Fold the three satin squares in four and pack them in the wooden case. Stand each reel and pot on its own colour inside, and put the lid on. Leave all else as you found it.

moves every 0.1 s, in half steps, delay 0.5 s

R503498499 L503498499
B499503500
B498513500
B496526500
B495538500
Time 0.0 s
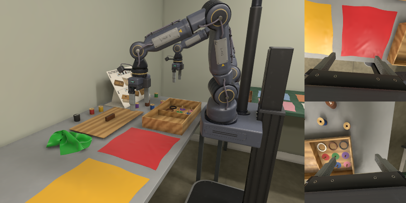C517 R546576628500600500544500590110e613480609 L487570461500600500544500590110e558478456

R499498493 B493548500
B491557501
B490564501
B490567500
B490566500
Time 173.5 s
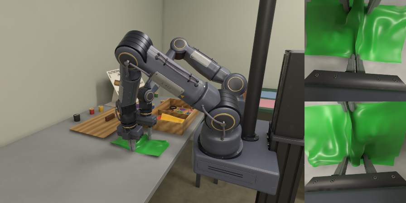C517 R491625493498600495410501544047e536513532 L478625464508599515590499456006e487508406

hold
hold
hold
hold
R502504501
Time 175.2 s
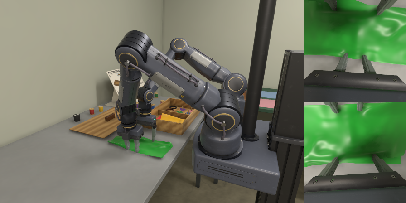C517 R490625493498600495410500544096e536513532 L478625464508599515590499456040e487508406

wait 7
R502498501 L502496501
R502490501 L503490499
R502478501499500502500 L503480499501500503500
R503468499 L503470499
R504466502497500501500 L503466499
R505468502497500501500 L501466498
R506468505497500503500 L502468496
R508468506 L502468496
R506472505497500501500 L502474496500498500500
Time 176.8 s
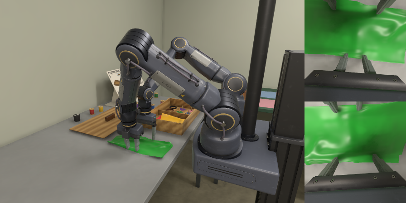C517 R490622493498600495410500544096e537512532 L478622464507599516590500456040e488507405

R505480504 L501480498
hold
hold
R503500499
L503498499
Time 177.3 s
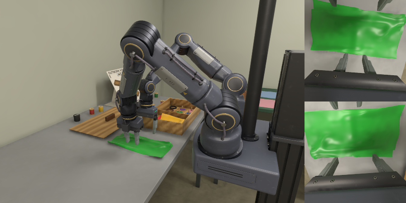C517 R491614494496600493410500544096e542507535 L478614464507599516590501456040e492502402

R502498501499498502493
R498498504499492502500
R492498507500486500500 L502498496
R484498510503478499500 L502496495
R479496512502470501493 L502494495
R476496513502466501500 L502494495
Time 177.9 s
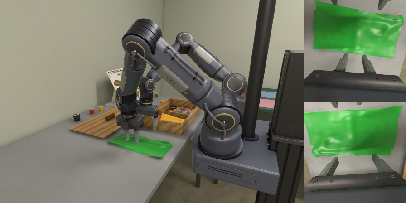C517 R491612495496600492410500544096e543506536 L478612463507599516590501456040e493500401

R476498513502466501493 L503494493
R477498512502466501500 L503496493
R479498512502466501493 L502496495
R482498511502466501500 L502496495
R482498511504466502493 L504494495500502500500
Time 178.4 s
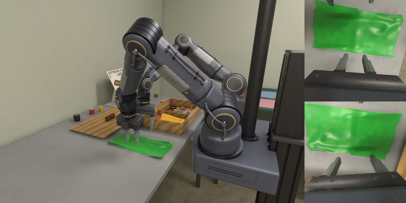C517 R487612497497600492404500527082e542508538 L478612462507599516590501456040e494500400

R482498511504468502500 L504496495
R480498511502466501493 L502496495
R482500511503466499500 L502498495
R484500510502466501496
R485498509502466501500 L503498497
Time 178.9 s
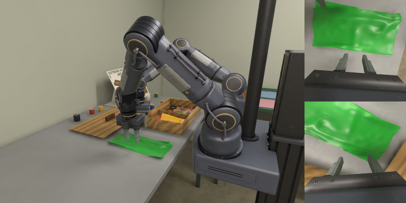C517 R481612500500600494400499496062e540514540 L478611461507599516590501456040e495499399

R484498510502466501500 L503498497
R484502506502466501500 L502498495
R482504505501468503500e489524504 L502498495
R481506502501468503500
R479508502501466503500 L503498497
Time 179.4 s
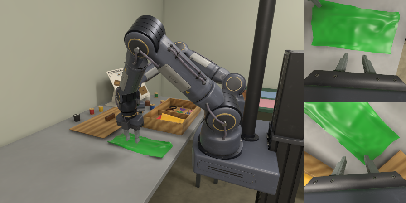C517 R476612503501600496406499466050e537518540 L478610460507598516590500456040e495499398

R480508500501466503500 L503500497
R481510498500466504500 L504498495
R486512498501466503500
R487514499501466503500
R490516498501468503500 L504500500
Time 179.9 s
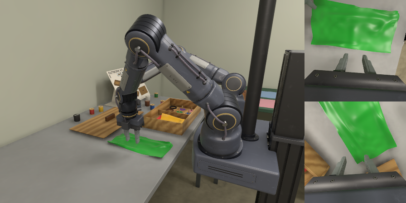C517 R471613504501600497420499440050e535523540 L478610459507598516590501456040e496498397

R494518499501472503500
R498522499501482503500
R501526498
R503526499
R502520501
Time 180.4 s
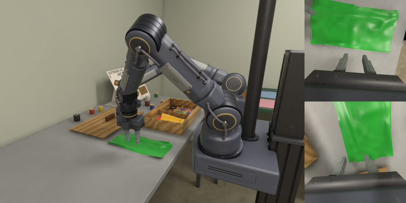C517 R466616504500600498442498418050e532528539 L479610458507598516590501456040e496498397

R502510501
hold
hold
hold
R502500501
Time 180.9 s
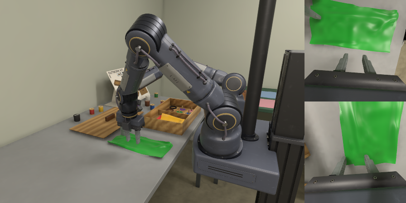C517 R466623504499600498452498413050e530532539 L479610458507598516590500456040e496498397

R503502499
R503504499
R503504499
R502504501
R502504501
R502504501
R502504501
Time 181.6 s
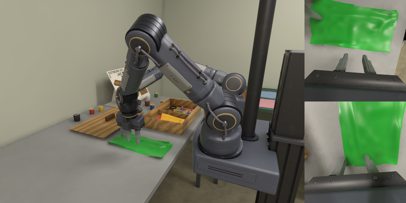C517 R466624504499600498451498413050e530533539 L479610458507598516590500456040e496498397

hold
hold
hold
R503504503500500500493
R505504504
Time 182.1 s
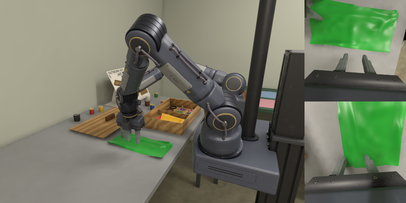C517 R466625503499600499451498413050e529533538 L479610458507598516590501456040e496498397

R506504507
R506504507497500501504
R506504507498500499504
R506504507500500500493
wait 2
R504504500500500500497
hold
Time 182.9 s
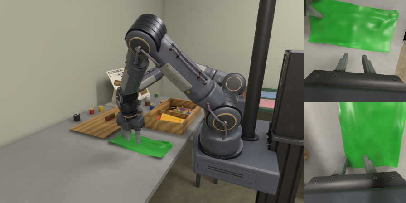C517 R466625504499600499451498413043e530533539 L479610458507598516590500456040e496498397

hold
hold
R502496501
R504488502
R503476499
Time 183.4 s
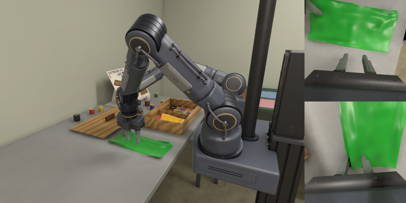C517 R466625505499600499451498413033e530533539 L479610458507598516590500456040e496498397

R504468500497502501500
R503470499498510499500
R504474502498520499500
R509480500500526500500
R513480501500532500500
R518482499499534497500
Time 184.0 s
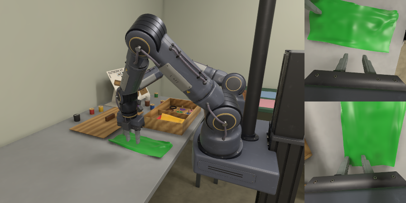C517 R467622505499600499451498413033e530532539 L479610458507598516590500456040e496498397

R520484500499534497500
R522486499499534497500
R526488496499534497500
R526488496499536497500
R526490496499534497500
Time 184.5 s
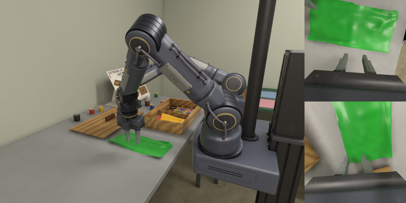C517 R468616505499600498434498425033e532527540 L479610458507598516590500456040e496498397

R526492496499534497500e512488508
R525494494498534499500
R524496491498534499500
R524498491498534499500
R523498488498536499500 L499500502
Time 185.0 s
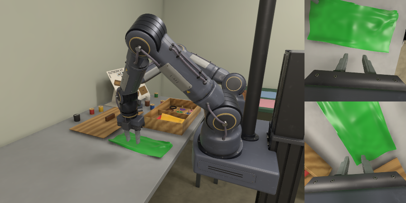C517 R474613505501600497414499449033e535521540 L479610458507598516590500456040e496498397

R523498488500536500500 L500502504
R524500487500534500500 L499504506
R525500487498534499500 L499504506501500498500
R525502487498534499500 L499504506
R526502486500534500500 L500504509
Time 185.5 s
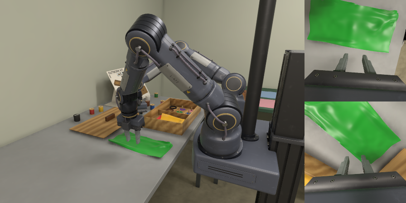C517 R480612503500600495403499477033e538517541 L479610458507598516590500456040e496498397

R527502484500534500500 L500506511
R528504482498534499500 L500506511
R528504482498534499500 L498506510
R528506482500534500500 L497506512
R523506484500528500500 L500506511
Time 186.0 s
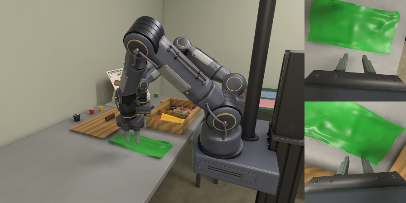C517 R485613499499600495400500508033e540512539 L478612460508598516590500456040e495499397

R517504488500520500500 L501504507
R511502494 L501502503500498500500
hold
R502498501500500500500 L502498501
hold
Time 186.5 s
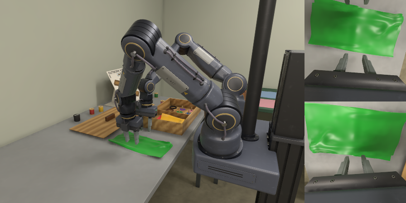C517 R492615495498600495408500538033e542507535 L477614463508598516590500456040e493501400

hold
hold
R503504499500502500507 L502504501499502502500
R502512496 L502512501499504502500
R502520496500504500500 L503520503500506500500
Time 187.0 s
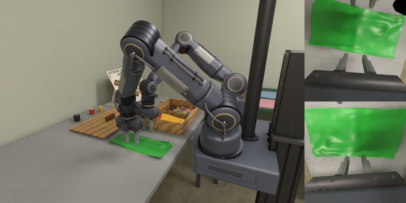C517 R493615494498600495410500544033e542505533 L477614463508598516590500456040e492502401

R502522496500506500500 L502526505500506500500
R502524496503508499500 L502528505499506502500
R502526496503506499500 L505528504499506502500
R500520496502504501500 L503522503500506500500
R502514496500504500500 L503514503500504500500
R503506499 L501506503
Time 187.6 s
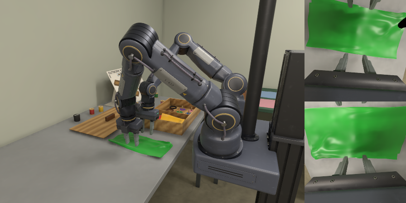C517 R493618493498600495411500546040e541506533 L477617464508598516589500454040e491503402

L502502501
hold
hold
R503500499
R503502499 L502500501
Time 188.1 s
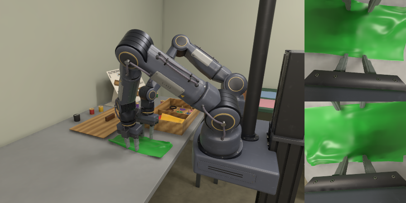C517 R493623492498600496413500550040e537509530 L477623465509599515586500450040e487507405

R503504499 L502502501
R502504501 L502504501
R500504500 L502504501
R502504501 L502504501
R503506499 L502504501
R503506499 L504504502
R503506499 L504504502
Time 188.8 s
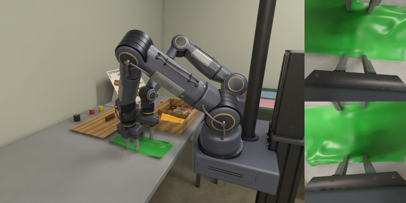C517 R493624492498600496413500550040e537509530 L477624465509599515586500450040e487508406

L502504501
hold
hold
hold
R503504499500500500493 L503504499500500500493
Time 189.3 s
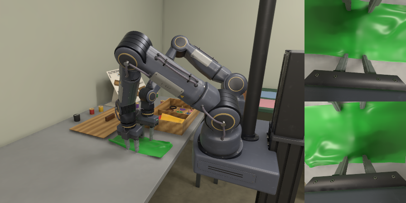C517 R493625492498600496413500550040e536510529 L478625465509599515586500450040e487508406

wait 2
R503504499500500500504 L503502499500500500504
hold
R502504501500500500493 L502504501500500500493
hold
L503502499
R503504499500500500504 L503502499500500500496
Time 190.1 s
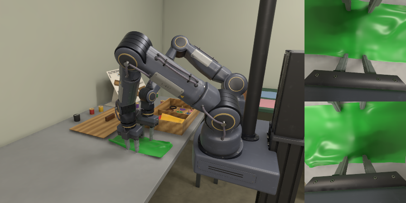C517 R493625492498600497413500550036e536510529 L478625465509599514586500450036e486509407

R503504499500500500496 L503504499
hold
hold
hold
hold
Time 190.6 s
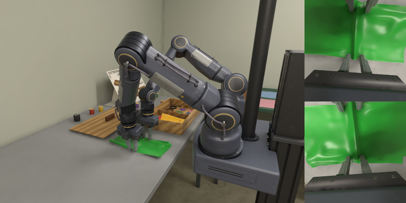C517 R493625492498600497413500550027e536510529 L478625465509599514586500450023e486509407

hold
L503502499
hold
L503504499
hold
hold
R504504502498500499493 L503504499500500500493
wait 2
R503506499500500500504 L503504499500500500504
L503502499499500502493
R504504502
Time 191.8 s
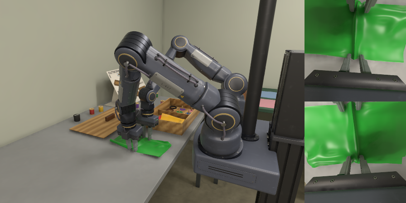C517 R493625492498600497414500550023e536510529 L478625465509599515586500450023e486509407

R504504502500500500493 L502504501500500500500
L502504501500500500496
L503504499500500500497
R504504500500500500504 L503504499
R503504499500500500504 L503504499500500500497
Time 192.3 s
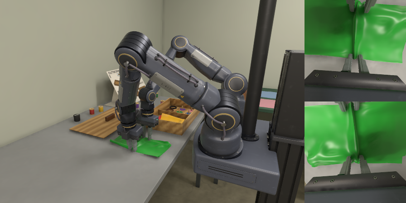C517 R493625492498600497413500550017e536510529 L478625465509599514586500450016e486508407

R502504501500500500504
hold
hold
R504506500500500500504
L503504499500500500504
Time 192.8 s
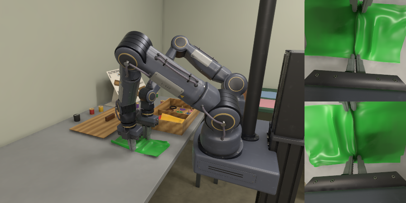C517 R493625492498600497414500550011e536510529 L478625465508599514586500449004e487508407

R504504502500500500504
hold
hold
hold
hold
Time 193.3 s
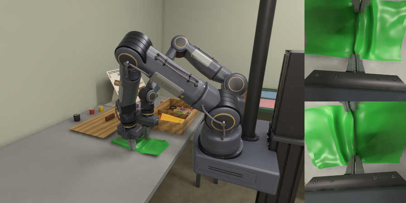C517 R493625492498600497414500550002e536510529 L478625465508599514586500449002e487508407

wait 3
R504506502
hold
hold
R504500502 L503498497
R504494502 L503492497
R503486499 L503484499
R503478499 L502478501
R503474499 L501474498
R502474501 L501474498
R502476501 L502474501
R502476501 L502476501
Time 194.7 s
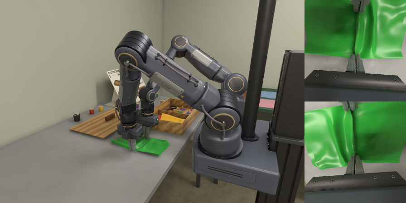C517 R493624492498600497414500550002e537510529 L478624465509599515586500449002e487508406

R502480501 L502480501
R502486501 L501486498
R502492501 L503492499
hold
hold
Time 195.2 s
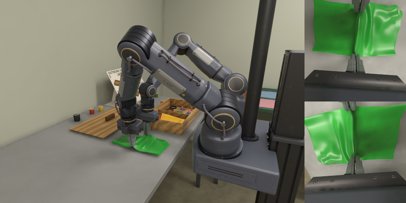C517 R493618492498600497414500550002e539507530 L478618465509599514586500449002e489505404

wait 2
R502488501 L502488501500498500500
R502474501500498500500 L503476499
R502458501 L503458499500496500500
R502450501500496500500 L505448498
R500444500500496500500 L504444500500496500500
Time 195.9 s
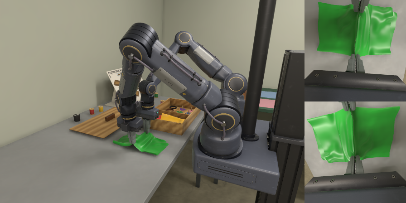C517 R493616492498600497414500550002e541505530 L478616465509599514586500449002e491503403

R500444500500496500500 L504444500500496500500
R501442503 L502442501500496500500
R501440503500498500500 L503440503
R502440505500498500500 L505440504500498500500
R501440507499496502500 L504440506500496500500
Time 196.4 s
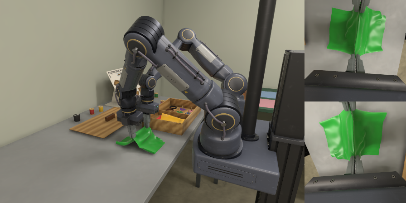C517 R493607492498600497412500548002e544501531 L478607465508599515587500451002e494499401

R504438511 L506438507
R506442511498498499500 L508442510
R506448511498498499500 L508448512500498500500
R504454515 L508454512
R507458519499498502500 L510458518500498500500
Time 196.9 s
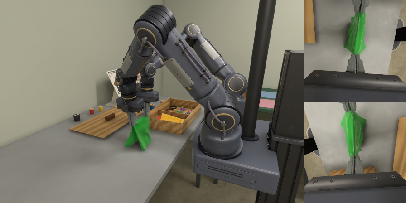C517 R493592493498600497411500546002e551496532 L478592466508599515589500454002e502492397

R512462523 L512462523
R515464531 L515464531
R518468539 L517466536
R519468546 L520468544
R522470549498500499500 L522470549
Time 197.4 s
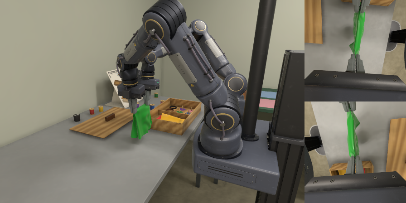C517 R493578496498600495411500545002e558491534 L480578468507598516590500456002e508488396

R524474553 L524474555
R525478555 L524478555
R526480558 L525480557
R525484557 L525484557
R524490555e534500518 L524490555
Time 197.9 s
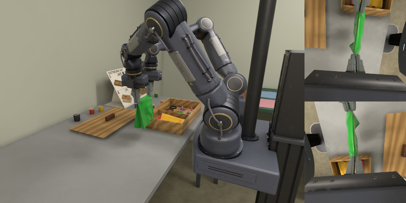C517 R497570506497600495410500544002e567487537 L483569478507599515590500456002e509486400

R523494550500500500500 L522494549
R523498550 L522498549
R522498549 L520498548
R520500548 L520500548
R521498551 L520500548
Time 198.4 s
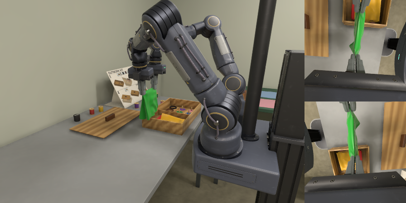C517 R503565520497600494410500544002e578485540 L489565492507599515590500456002e507487409

R521500551 L522500549e489516543
R521500551 L522500549
R521500551 L521500551
R523500550 L521500551
R523500552 L523500552
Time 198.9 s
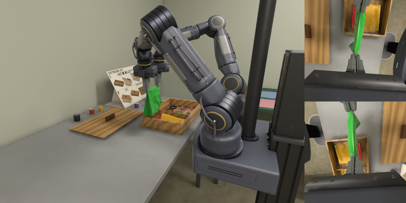C517 R508565534497600494410500544002e585485543 L494564506508599515590500456002e505490420

R523500552 L523500550
R523502552 L521502551
R522502549 L522502549
R519502541 L519502541
R513500530 L513502530
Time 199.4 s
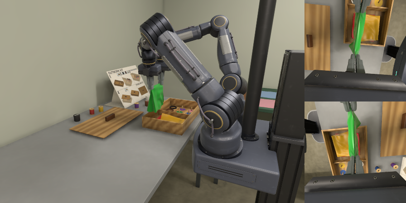C517 R513565547497600494410500544002e590484544 L499565519507599515590500456002e504494432

R507500514 L507500514
R503500503
hold
hold
hold
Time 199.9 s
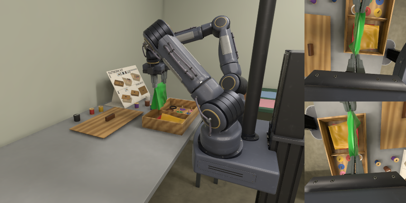C517 R518566560497600493410500544002e593485546 L504565532507599515590500456002e506498444

hold
R502496496 L500498496
R500496496 L498496495
hold
hold
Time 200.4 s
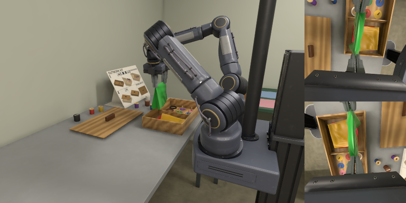C517 R519566561497600494410500544002e593485546 L505566533507599515590500456002e506498446

hold
hold
hold
hold
hold
hold
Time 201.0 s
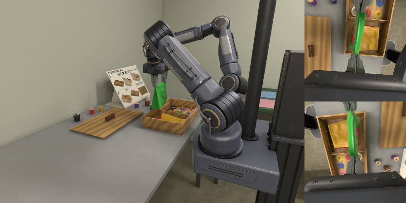C517 R518566561497600494410500544002e593485546 L504565533507599515590500456002e506498446

R502506496 L500508496
R500514496 L500518496
R497526497 L499528497
R495532498 L497534497
R495534498501498503500 L496536498
R492532499 L496534500501500498500
R488530503 L489532504
R480530506 L480530506
R476530509 L474530508
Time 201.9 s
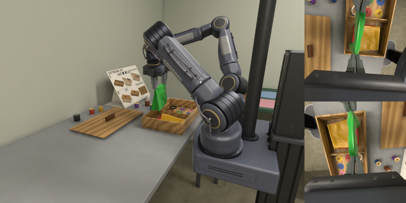C517 R518569561497600494410500544002e592486547 L504569533507599515590500456002e506499446

R476528509 L476528509
R489526504 L489528504
R503526497 L504528495
R518524489 L518524489
R524522485 L527520484
